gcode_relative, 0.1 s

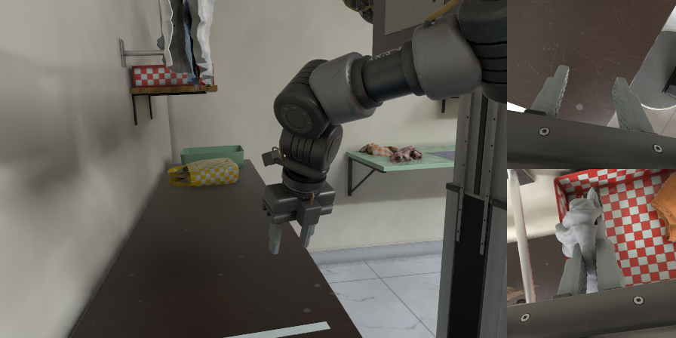R 639 -528 1381, 54 0 -84, -1 -100 0, 11. L 457 169 901, 8 -36 -93, -97 -23 0, 50. Base. Camera 605 752 1162, -15 -97 -20, -99 16 -4

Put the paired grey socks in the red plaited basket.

T1 G91 G1 X0.6 Y0.2 Z-0.9 A0.0 B0.0 C0.0 S7.1
